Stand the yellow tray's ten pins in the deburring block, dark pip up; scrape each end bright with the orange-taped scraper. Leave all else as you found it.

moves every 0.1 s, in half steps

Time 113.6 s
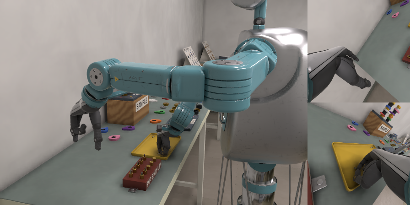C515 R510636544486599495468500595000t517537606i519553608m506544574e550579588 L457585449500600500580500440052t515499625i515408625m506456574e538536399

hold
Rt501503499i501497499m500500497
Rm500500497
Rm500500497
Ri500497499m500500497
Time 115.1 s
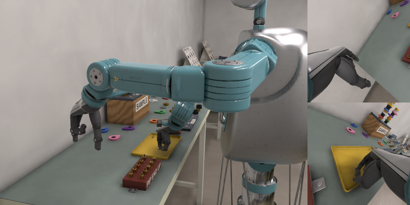C515 R510632544487599495468500595000t518537606i519553608m507544568e549578589 L457585449500600500580500440052t515499625i515408625m506456574e538536399

R499492498502492496500
R499484496504484492500
R496480493505472488500e482474507
R497480490508460485500e478468508
R494480487511452482500e478464505
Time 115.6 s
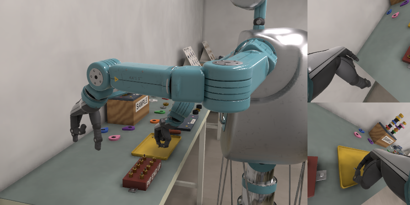C515 R510627542497600499446499584000t518537606i519553608m507544568e546573590 L457585449500600500580500440052t515499625i515408625m506456574e538536399

R494482484513448481500e484476500
R493480480516446481500e489484493
R494482474517446483500e492490488
R492482472518446484500e494492484
R491484471521446488500e497498481
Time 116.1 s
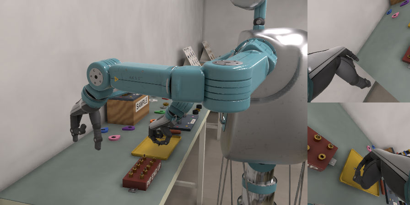C515 R508623537509598516413500549000t518537606i519553608m507544568e543568588 L457585449500600500580500440052t515499625i515408625m506456574e538536399

R491484468521446490500e499502477
R493484467522446492500e499502477
R492486465523446493500e502506477
R490486464523446496500e506512476
R492488462523446499500e510518478
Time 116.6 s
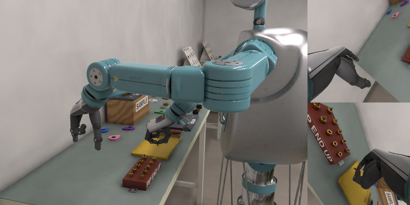C515 R505618528501592539400500501000t518537606i519553608m507544568e544570582 L457585449500600500580500440052t515499625i515408625m506456574e538536399

R493490461523446502500e514522480
R490490461522446505500e516524481
R490490461524444506500e517526486
R493492461523444509500e518528490
R493494461522446510500e520530496
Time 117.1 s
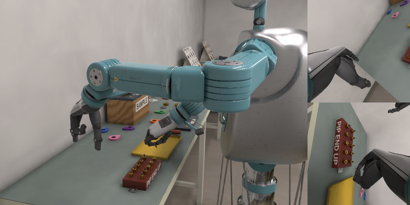C515 R502615518472581552412500453000t518537606i519553608m507544568e548576578 L457585449501600500580500440052t515499625i515408625m506456574e538536399

R492496462519446513500e523530499
R492498462517446514500e526532506
R493500464517446517500e524530513
R494500465516446518500e521524519
R494502468514446520500e515518527
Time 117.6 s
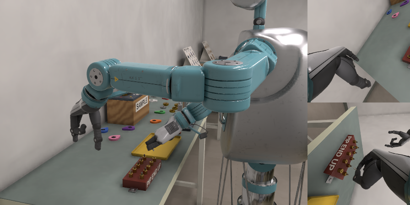C515 R499614508438567541444500417000t518537606i519553608m507544568e554584579 L457585449500600500580500440052t515499625i515408625m506456574e538536399

R494504468512444521500e516516531
R495508470510444521500e518518534
R495506473507446523500e512510539
R496508477504446523500e501496544
R496510480502446524500
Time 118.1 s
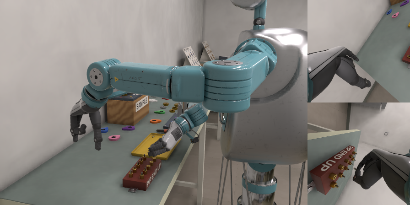C515 R497615500413549508491500400000t518537606i519553608m507544568e557586589 L457585449500600500580500440052t515499625i515408625m506456574e538536399

R496514483499446524500
R496516485497450521500
R497516490496458517500
R499516493498468513500
R500516494499480508500
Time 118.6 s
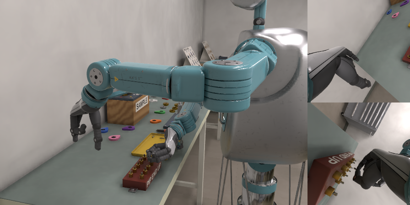C515 R496619495409533474528500404000t518537606i519553608m507544568e556584597 L457585449500600500580500440052t515499625i515408625m506456574e538536399

R502514496500490503500
R502510499
hold
R500500500
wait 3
R499504498
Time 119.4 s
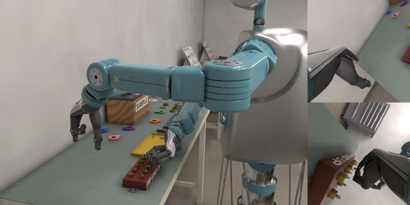C515 R496620495410533471530500405000t518537606i519553608m507544568e557584596 L457585449500600500580500440052t515499625i515408625m506456574e538536399

R497508497
R497508497
R499506498
R500506500
R500508500
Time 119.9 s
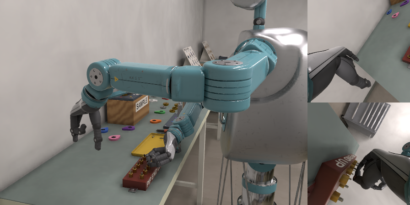C515 R496622495410533471530500405000t518537606i519553608m507544568e557586595 L457585449500600500580500440052t515499625i515408625m506456574e538536399

R500508500
R500508500
hold
R500502500
Rt499501500
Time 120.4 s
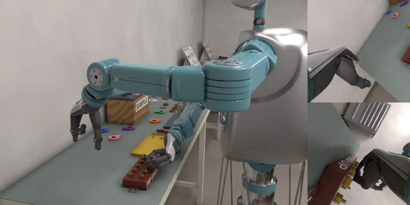C515 R496624495410533472530500405000t518537606i519553608m507544568e558587595 L457585449500600500580500440052t515499625i515408625m506456574e538536399

hold
Ri500498499
Rt500501500i500499500
R500500500500502500500t501499500i500501500
R500500500500504500500
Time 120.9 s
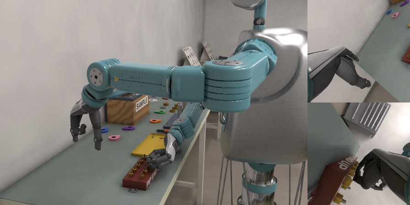C515 R496624495410533472530500405000t517537606i519553608m507544568e559587595 L457585449500600500580500440052t515499625i515408625m506456574e538536399

R500500500500504500500t500497500i500502500
R503490503500506497500t500497500i500503500
R506480508500512494500t500496501i499505500
R507476515502526487500i499506500m500500502
R508478522503538482500t500499500m500500505
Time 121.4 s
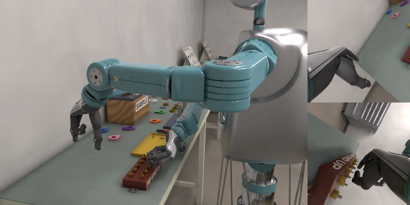C515 R497620497409537482519500402003t518533606i518559608m507544568e558586596 L457585449500600500580500440052t515499625i515408625m506456574e538536399

R510480528502548477500
R511482535501554476500m500499503e512516480
R511484543498554476500m499500502e515518477
R509486550495556475500e517520477
R508490553493556477500
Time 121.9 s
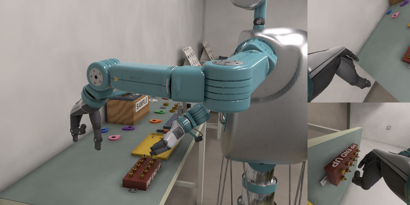C515 R500617508421557522473499404004t518533606i518561608m506543573e561590591 L457585449500600500580500440052t515499625i515408625m506456574e538536399

R509492558492556478500t500500501m500500501
R510494562489556478500
R512494566486556480500
R511496569484556482500
R510500573484556485500
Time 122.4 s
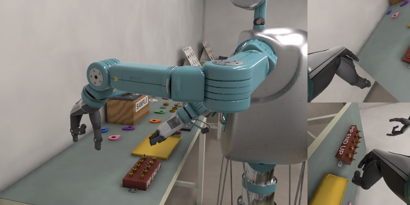C515 R504616526452574547429499429004t518533607i518561608m506543574e567595587 L457585449500600500580500440052t515499625i515408625m506456574e538536399

R510502573483556486500e520512502
R511502575481556487500
R509502576478554490500
R511506578477554491500
R511508578476554494500
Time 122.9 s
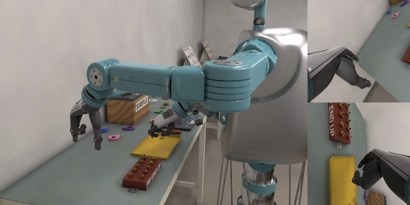C515 R508617546486587546404499472004t518533607i518561608m506543574e574599589 L457585449500600500580500440052t515499625i515408625m506456574e538536399

R511510575478556495500
R511510575477556498500
R511510572477554501500
R511512569477554504500e529512512
R510514568477554507500e530510511
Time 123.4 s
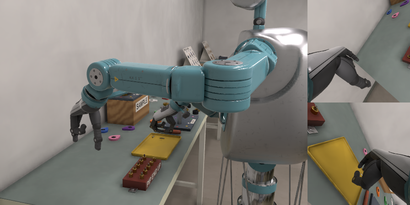C515 R512620565506596527403500523004t518533607i518561608m506543574e582602591 L457585449500600500580500440052t515499625i515408625m506456574e538536399

R509514563478556508500e532510504
R508516559481554511500
R508518553482554513500
R509518550482554516500
R508518543483554517500
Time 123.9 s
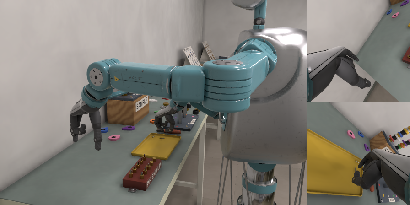C515 R514625579504600504426500567004t518533607i518561608m506543574e591605591 L457585449500600500580500440052t515499625i515408625m506456574e538536399

R507518539484554519500
R505520530487550519500
R505520522490542516500
R504520515495530512500e512504490
R502518509498518507500
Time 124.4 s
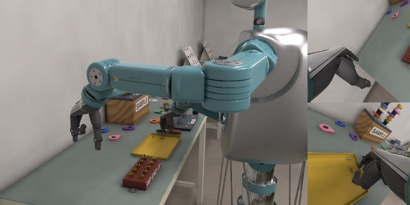C515 R515630586488599494459500591004t518533607i518561608m506543574e597607585 L457585449500600500580500440052t515499625i515408625m506456574e538536399

R500512506500508503500
hold
hold
hold
R493508495500500500500
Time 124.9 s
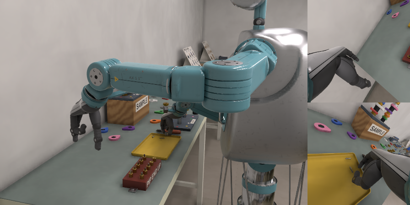C515 R515631587487599495462500593004t518533607i518561608m506543574e598607585 L457585449500600500580500440052t515499625i515408625m506456574e538536399

R485516492500502500500
R484518493
R489516496
R493514498
R499512498
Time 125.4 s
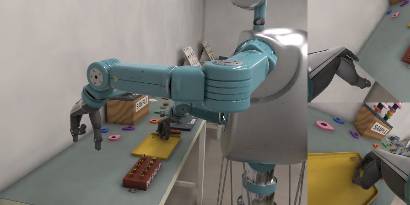C515 R512636586487599495463500593004t518533607i518561608m506543574e596607584 L457585449500600500580500440052t515499625i515408625m506456574e538536399

R500508500
R500506500
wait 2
Rt500504500i501495500
hold
Rt500504500i501495500
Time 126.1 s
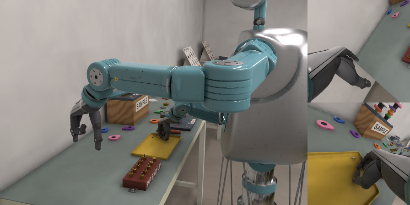C515 R512636586487599495463500593000t518535606i519558608m506543574e596607584 L457585449500600500580500440052t515499625i515408625m506456574e538536399

Ri500495500
Ri500495500
Rt500501500i500495500
Rt500498499i500499499
Rt500501498i500498498m500500498
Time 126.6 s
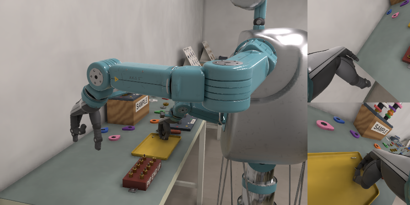C515 R512636586487599495463500593000t518537606i519554608m506543574e596607584 L457585449500600500580500440052t515499625i515408625m506456574e538536399

Rm500500497
Rt500503499i500497499m500500497
Rm500500497
Rm500500497
R500502500m500500497
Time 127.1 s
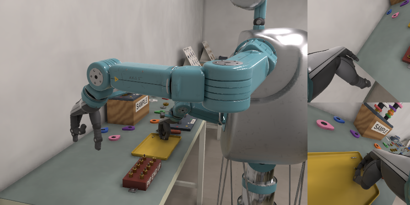C515 R512637586487599495463500593000t518537605i519553607m506543570e596607584 L457585449500600500580500440052t515499625i515408625m506456574e538536399

R500498500m500500497
R500490500m500500497
R500482500t500501500m500501498
R500474500m500501500
R500478500
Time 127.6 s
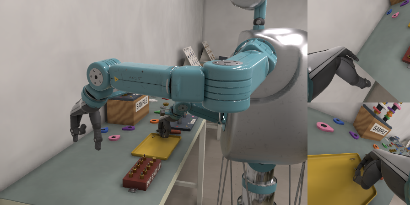C515 R512633586487599495463500593000t518537606i519552607m506544566e596607583 L457585449500600500580500440052t515499625i515408625m506456574e538536399

Rt500502499
R500498500
hold
hold
R499490496502494496500
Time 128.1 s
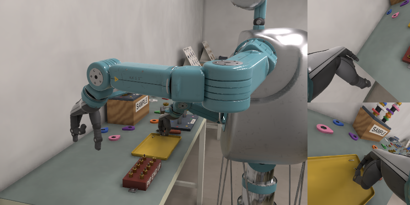C515 R512632586487599495463500593000t518537606i519553608m506544567e595607583 L457585449500600500580500440052t515499625i515408625m506456574e538536399

R498480491504484492500
R496476485507470486500
R496480480510458481500
R494480471514450480500e472490526
R493478464517446480500e468488524
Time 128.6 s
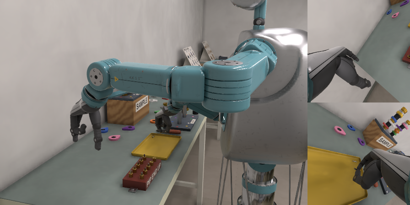C515 R511627581501600501437500578000t518537606i519553608m506544567e590605587 L457585449500600500580500440052t515499625i515408625m506456574e538536399

R491478455519444482500e465488517
R491480450520444483500
R492480444523444483500
R491480440524444488500
R490482432523444491500
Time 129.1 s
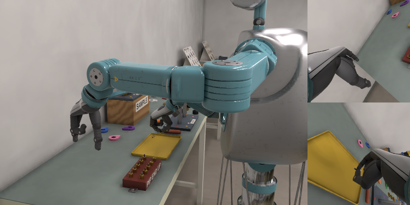C515 R509621568509597524407500537000t518537606i519553608m506544567e581602589 L457585449500600500580500440052t515499625i515408625m506456574e538536399

R490484430525446492500
R489486428527446495500
R490486427527444498500
R491488424524444501500
R491490424524446503500e471482493
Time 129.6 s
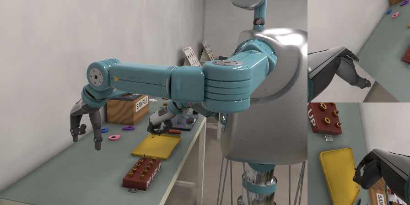C515 R506617550494587549401500487000t518537606i519553608m506544567e572598586 L457585449500600500580500440052t515499625i515408625m506456574e538536399

R491492424525446508500
R489492425525444511500e464476501
R490496427523444512500e460472508
R492498428522444513500e473480505
R494500431520444514500e486490502
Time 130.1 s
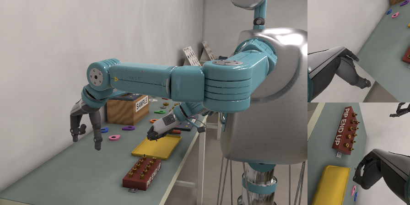C515 R502614531459572556420500440000t518537606i519553608m506544567e564593586 L457585449500600500580500440052t515499625i515408625m506456574e538536399

R494500434517444517500
R492504438515444521500
R493506443514444522500
R496508449512444524500
R495510454509444523500
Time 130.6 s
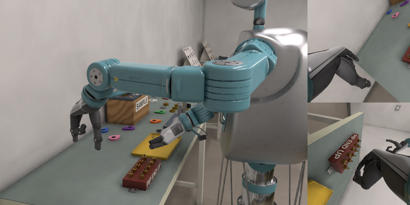C515 R499615513422553535459500409000t518537606i519553608m506544567e560589590 L457585449500600500580500440052t515499625i515408625m506456574e538536399

R496514461507446523500e485478539
R495516470504448523500e488480539
R496518477501456520500e495488531
R497518484500468516500e501496520
R499518490499480511500e505500509
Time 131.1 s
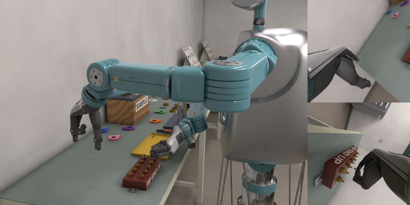C515 R498618504406535500500500400000t518537606i519553608m506544567e558586597 L457585449500600500580500440052t515499625i515408625m506456574e538536399

R500514494500490506500e505502503
R502510499
hold
R500500500
hold
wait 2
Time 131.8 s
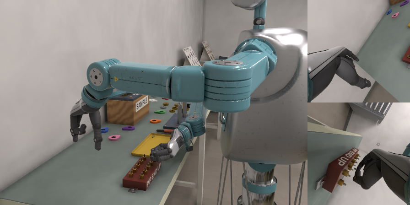C515 R498620504406533496504500400000t518537606i519553608m506544567e559586598 L457585449500600500580500440052t515499625i515408625m506456574e538536399

R502504499
R502510499
R502512499
R500508500
R500506500
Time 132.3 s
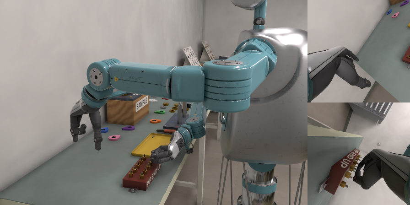C515 R498622503406533496504500400000t518537606i519553608m506544567e560587597 L457585449500600500580500440052t515499625i515408625m506456574e538536399

R500506500
R500508500
R500506500
R500504500
hold
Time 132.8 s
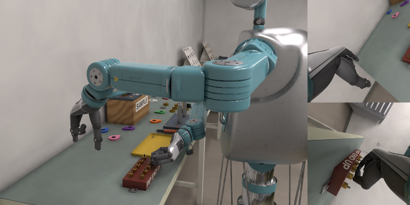C515 R498624503406533496504500400000t518537606i519553608m506544567e561588597 L457585449500600500580500440052t515499625i515408625m506456574e538536399

hold
hold
Rt500501500i500499500
R500500500500502500500t501500500i500499500
R500500500500504500500t500499500i500501500
R500498500500504500500t500498500i500502500
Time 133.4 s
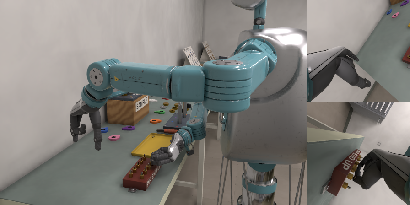C515 R498624503406533498503500400000t518536606i519553608m506544567e561589596 L457585449500600500580500440052t515499625i515408625m506456574e538536399

R504488505500506497500t500497500i500503499
R506474510501510492500t500495500i499507500m500500501
R507468520503524482500t499490501i498512500m500499503
R508470528503536476500t499487501i498516500m500499505
R510472539502546472500t498483503i498518500m500500505
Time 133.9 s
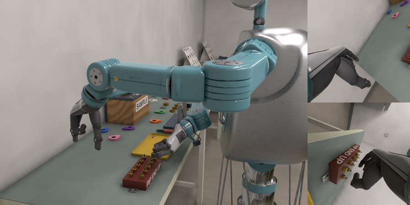C515 R500618509413545517482503402016t517524607i517568607m506543571e559587596 L457585449500600500580500440052t515499625i515408625m506456574e538536399

R510474555501550467500t497485509i497518507m500500504e497502484
R509476566498552467500t498485514i498518515e497502490
R507480573494552468500t500484514i499515516e503504495
R506484579490554469500t502490509m500500501e508506501
R506486584488554471500t502496504
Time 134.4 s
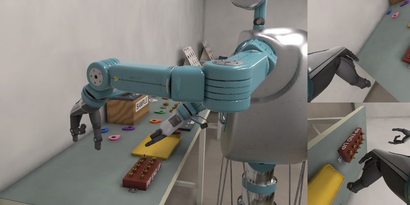C515 R503613529446569548441509420051t516502624i515592625m506543574e560588594 L457585449500600500580500440052t515499625i515408625m506456574e538536399

R505490590487554472500
R504494594485554473500t500500501
R504496594484554475500t499499500
R504498594481554477500t498499500
R504500594480554480500
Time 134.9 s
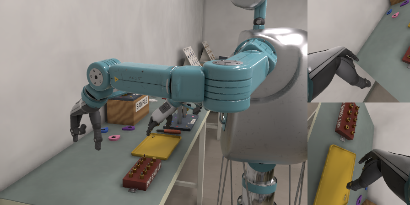C515 R506612554489585551413517454051t516502625i515592625m506543574e564590599 L457585449500600500580500440052t515499625i515408625m506456574e538536399

R504504591479554481500
R503506587476554484500e517498538
R503510581476554487500e516492547
R502510577475554489500e521498537
R503514571472554492500
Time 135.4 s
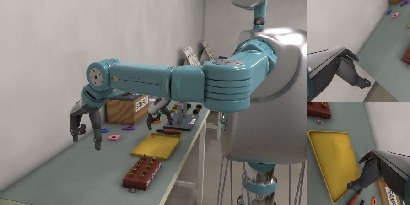C515 R509615575521594527403523496051t515502625i515592625m506543574e570590609 L457585449500600500580500440052t515499625i515408625m506456574e538536399

R503516563472552495500
R503518553473552496500
R502520543475548498500
R502520533479542500500
R502520521484530500500
